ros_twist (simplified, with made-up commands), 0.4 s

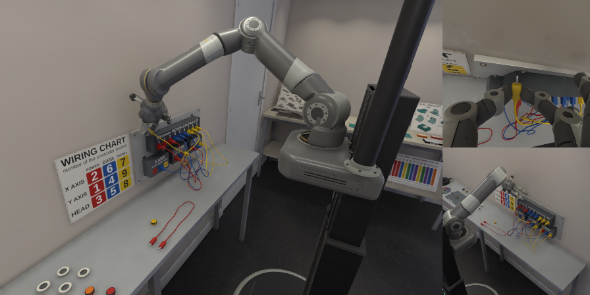R 736 76 1157, 44 -35 -83, -4 -93 37, 10, tips 0 -18 176, 30 95 176, 0 16 178, -30 95 177. Base. Camera 68 831 1523, 36 -84 -41, -91 -42 6

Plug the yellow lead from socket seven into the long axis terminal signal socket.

twist: {linear: {x: -0.002, y: -0.013, z: -0.031}, angular: {x: -0.02, y: 0.02, z: 0.02}}
gripper: {position: 0.000}
thumb: {thumb_x: 0.000, thumb_y: 0.000, thumb_z: 0.000}
index: {index_x: 0.000, index_y: 0.000, index_z: 0.000}
middle: {middle_x: 0.000, middle_y: 0.003, middle_z: 0.003}
ring: {ring_x: 0.000, ring_y: 0.000, ring_z: -0.003}
cmd_vel: {linear: {x: 0.000, y: 0.000}, angular: {z: 0.000}}
